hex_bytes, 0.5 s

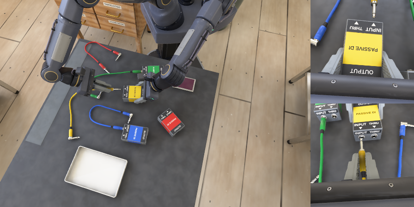R -205 723 347, 79 62 -2, -2 0 -100, 11. L -72 741 328, -64 77 1, 2 0 100, 65. Camera 766, 1 93 35, 100 -1 0

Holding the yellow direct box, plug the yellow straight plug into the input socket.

82C8038E37EA800812FFC7FF800800800800800807
